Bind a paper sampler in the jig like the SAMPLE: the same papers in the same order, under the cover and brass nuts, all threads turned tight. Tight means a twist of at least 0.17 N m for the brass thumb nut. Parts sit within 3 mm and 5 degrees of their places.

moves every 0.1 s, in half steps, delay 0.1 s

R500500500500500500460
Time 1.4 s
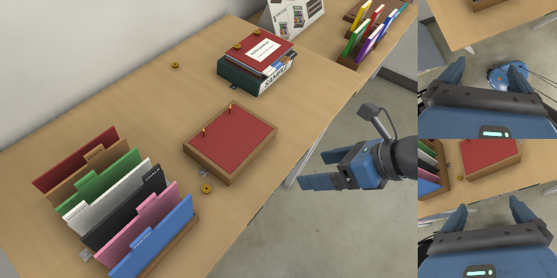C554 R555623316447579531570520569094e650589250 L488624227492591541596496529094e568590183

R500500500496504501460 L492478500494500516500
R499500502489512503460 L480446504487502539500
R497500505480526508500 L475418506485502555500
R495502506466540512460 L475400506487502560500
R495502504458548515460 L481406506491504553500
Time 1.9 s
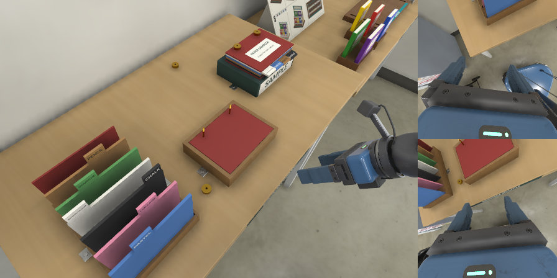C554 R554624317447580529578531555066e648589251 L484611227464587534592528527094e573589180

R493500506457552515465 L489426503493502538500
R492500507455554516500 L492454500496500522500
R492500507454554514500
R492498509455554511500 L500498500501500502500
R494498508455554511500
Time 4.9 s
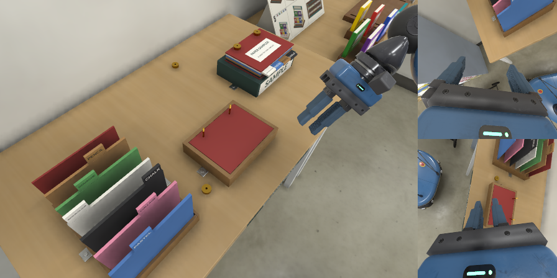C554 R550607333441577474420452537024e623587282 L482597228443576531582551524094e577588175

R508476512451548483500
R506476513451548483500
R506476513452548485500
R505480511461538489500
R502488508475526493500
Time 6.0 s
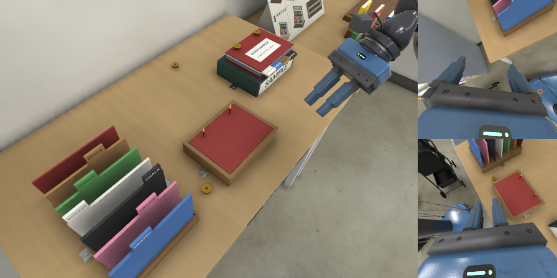C554 R552599337437569465452500588024e622585289 L481597228443576531582551524094e577588175

B516506526
B523509538
B528511547
B532513552
R496500499 B533514555
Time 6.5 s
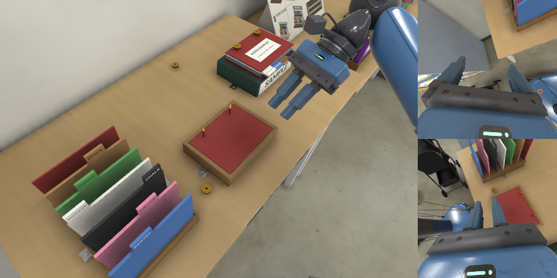C554 R529599334441569458442500582024e603585294 L472597218440576524579552533094e572588176

B532514554
B529512550
B525510543
B519507533
B512505521
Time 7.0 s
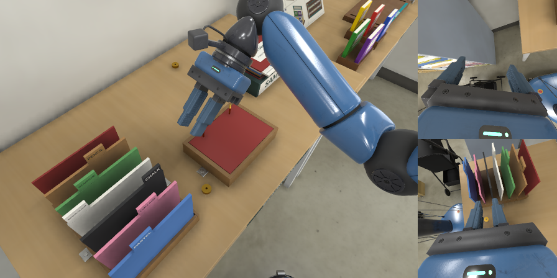C554 R488599322451570448427500569024e569585298 L454598196437577512571551548094e562588175

B504502509
hold
hold
hold
hold
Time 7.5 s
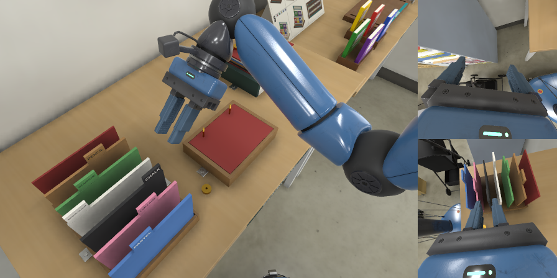C554 R482599318453569446425500566024e563585297 L453597192436576510569551551094e560588175

hold
R484518490
R477532478
R474540468
R471544465500502500500
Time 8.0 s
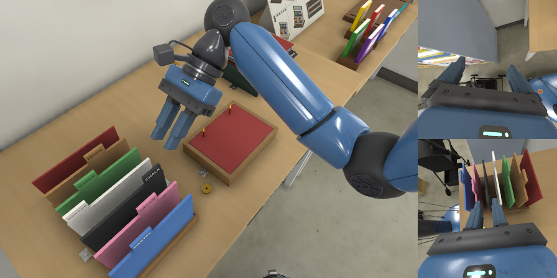C554 R478603316453569446425500566024e563585296 L452597192436577510569551551094e560588175

R471544467
R475538472
R481528479
R488518487
R496508493
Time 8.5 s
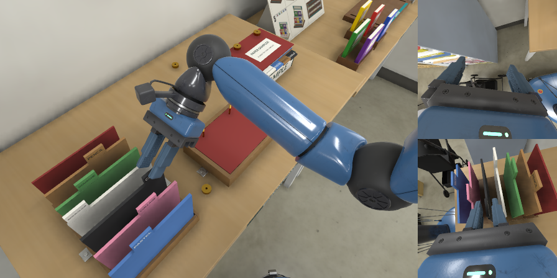C554 R471613308452570446425500566024e562586292 L452597192436576510569551551094e560588175

hold
hold
R500500500500500500476
hold
hold
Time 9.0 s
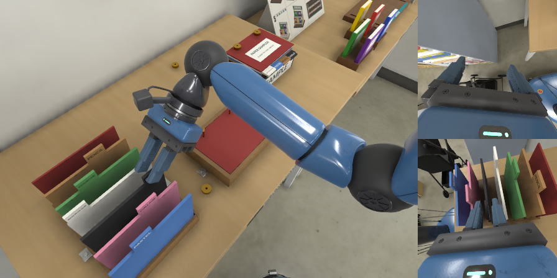C554 R471615307452569446425500566024e563586292 L452597192436576510569551551094e560588175

hold
hold
hold
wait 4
R502498501
hold
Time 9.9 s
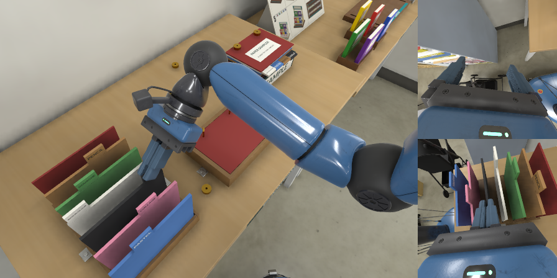C554 R471615307453570446425500566005e562586292 L452597192436576510569551551094e560588175

R500498500
hold
R500498500
R500496500
R500486500
R500472500
R500452500
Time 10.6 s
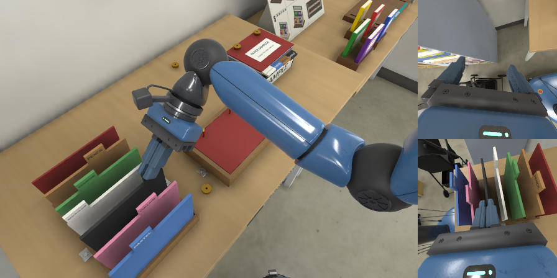C554 R471613307453570446425500566005e562586292 L452597192436576510569551551094e560588175

R502436501
R515436508503500503500
R531446520504500507500
R556462533508500512500
R575474547513500517500
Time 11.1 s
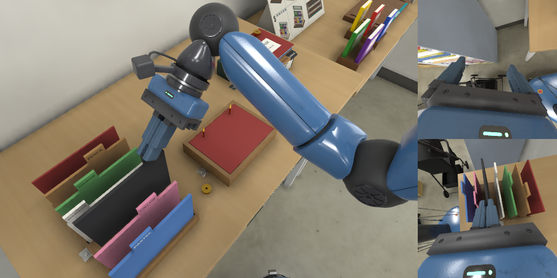C554 R474599309451570448425497566005e562586294 L452597192436577510569551551094e560588175

R587482553516498518500
R589486555516498520500
R586490551516500520500
R581494549516500520500
R576500544519500521500
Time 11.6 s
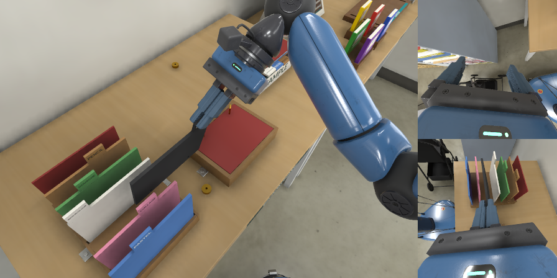C554 R497593323439567458428474564005e575589289 L452597192436576510569551551094e560588175

R572506537521500523500
R563510529521500523500
R556516525522498525500
R549524519523498527500
R544528516523500527500
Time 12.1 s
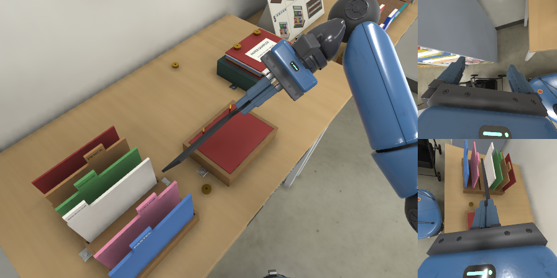C554 R516595333425559471436447556005e584591280 L452597192436576510569551551094e560588175

R543530516523500527500
R541532517523500529500
R539534520523500529500
R537536520525500526500
R536538523525500526500
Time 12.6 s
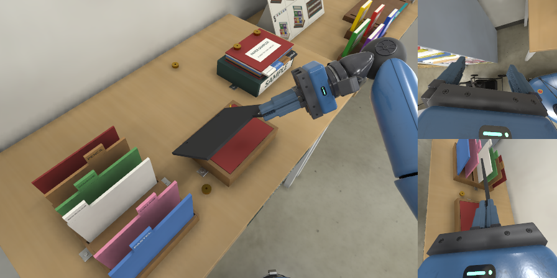C554 R528604337411542482454421541005e586591269 L452597192436576510569551551094e560588175

R532540524525500526500
R531540526525500526500
R530542529523500527500
R528542529523500527500
R523542529524500524500
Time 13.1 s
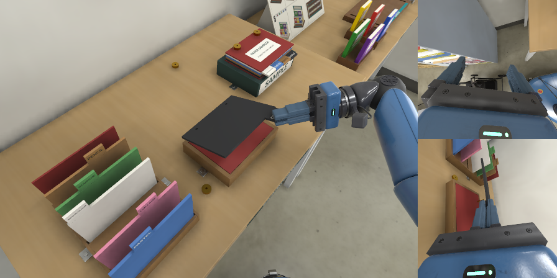C554 R537615344403521490477405521005e585591272 L452597192436576510569551551094e560588175

R518542526521500521500
R513542521515500516500
R508538512509500510500
R503532503
R500522500
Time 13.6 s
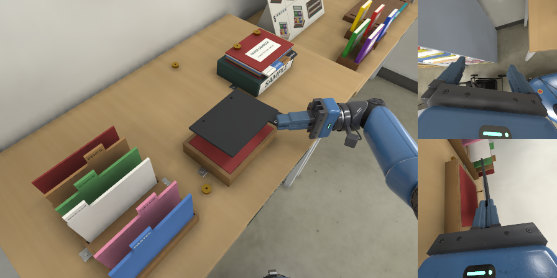C554 R542627351400505492495400504005e587590284 L452597192436576510569551551094e560588175

R500514500
hold
R500500500501500502500
hold
hold
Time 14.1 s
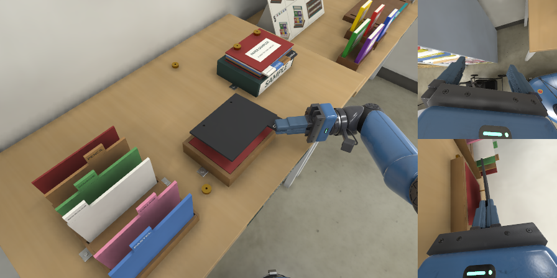C554 R542631351400505492495400504005e588590286 L452597192436576510569551551094e560588175

R500504500501500502500
R499508498501500504500
R499510498
R500512500
R500516500498500499500
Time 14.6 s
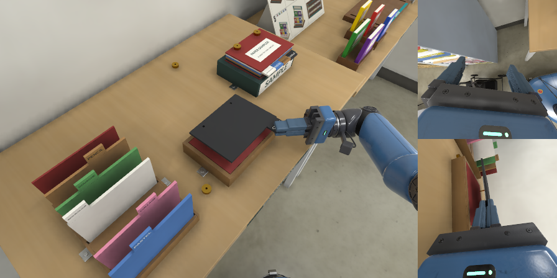C554 R542632350400503492496400504005e588590287 L452597192436576510569551551094e560588175

R500518500497500497500
R500518500496500495500
R500516500497498497500
R500514500498500499500
R500510500497500497510
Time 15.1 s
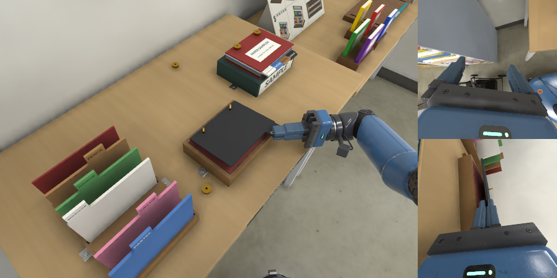C554 R542637351401506492493400506005e588590290 L452597192436576510569551551094e560588175

R500504500498500499509
hold
hold
hold
hold
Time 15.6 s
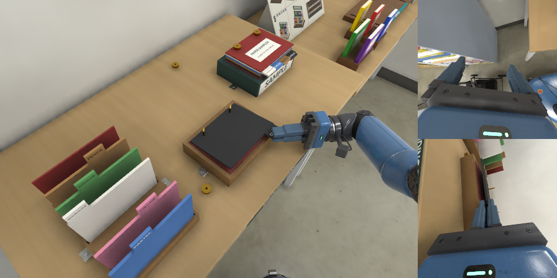C554 R542639351401507492492401508015e588590290 L452597192436576510569551551094e560588175

hold
hold
R510500497
R518500497499500498500
R522508496496500493500
R524514497491500490500
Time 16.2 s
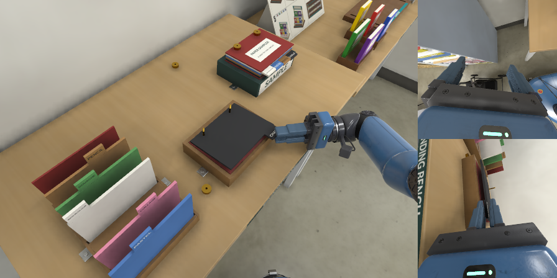C554 R544639350401509492491401508015e589590290 L452597192436576510569551551094e560588175

R532510495491500490500
R536500495493500492500
R522478498490500488500
R502456501487500485509
R490442507484498480500
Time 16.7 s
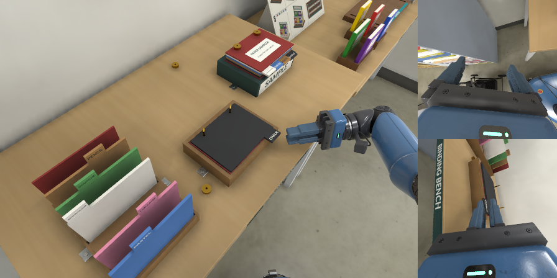C554 R551638349402518491480404518014e589590288 L452597192436576510569551551094e560588175

R483434511478500475500
R475434516475500474500
R470440517475500474500
R462448513478500475500
R454454506479500477500
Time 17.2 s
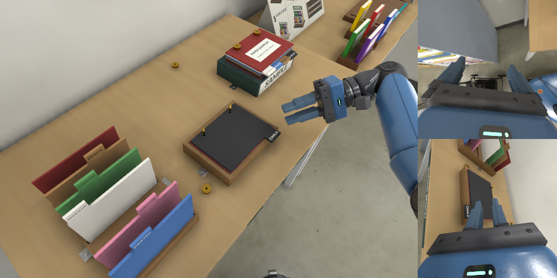C554 R545621353409539485458417537023e587591283 L452597192436576510569551551094e560588175

R441462497481500479500
R428470490481500479500
R418476483482500480500
R411480476482500482500
R408484473482500482500
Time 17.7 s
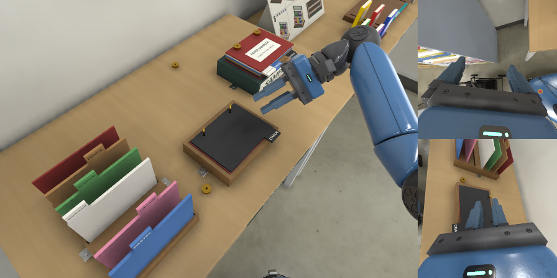C554 R526612351419553476442436550023e585590286 L452597192436576510569551551094e560588175

R407484474484500480500
R405484474484500480500
R406484472484502482500
R406484472484502482500
R405484474482500482500
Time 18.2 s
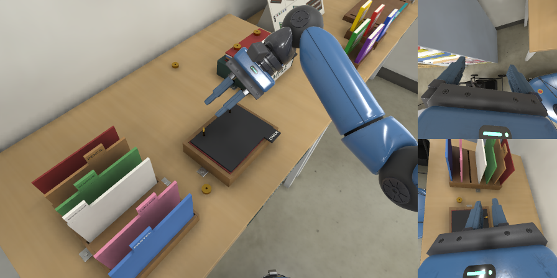C554 R499607343430563467432456560023e577589293 L452597192436576510569551551094e560588175

R407484474482500482500
R406484472484500480500
R406484472484500480500
R407482474482500482500
R408484473484500482500
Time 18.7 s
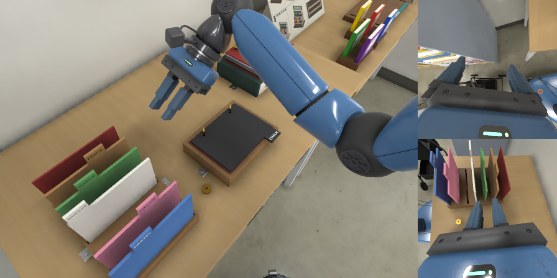C554 R473603336442568455426480565023e561583304 L452597192436576510569551551094e560588175

R410486473484500482500
R420494470487502485500
R430504469490502488500
R447520468494500493500
R464530471
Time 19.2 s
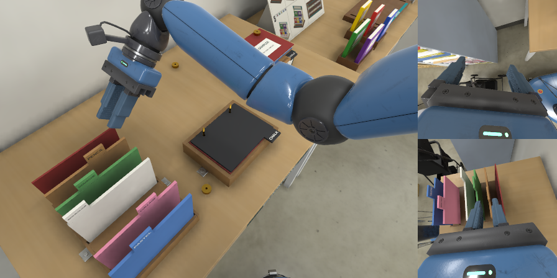C554 R450602328452570446425500566023e542571310 L452597192436576510569551551094e560588175

R479526479
R490516486
R496508493
hold
hold
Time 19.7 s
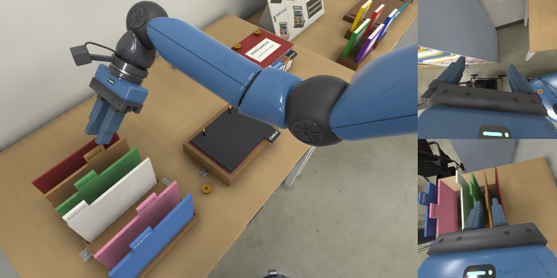C554 R445607323452570446425500566023e538570309 L452597192436576510569551551094e560588175

hold
R494510493
R487518485
R485522479
R486524481
R487522485
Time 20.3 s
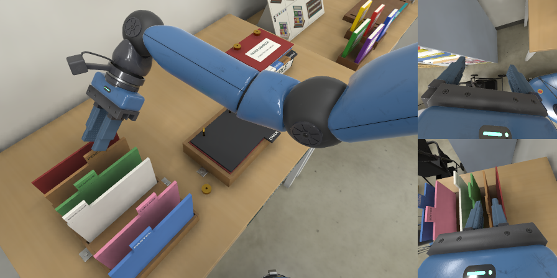C554 R443611321452570446425500566023e537570308 L452597192436576510569551551094e560588175

R490514488
R496506493
hold
hold
R501500502500500500477
hold
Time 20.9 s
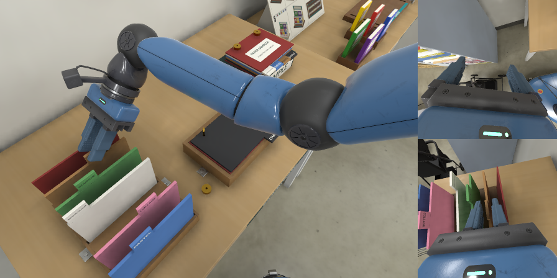C554 R441614318452570446425500566023e536569307 L452597192436576510569551551094e560588175

R500498500
hold
hold
hold
hold
hold
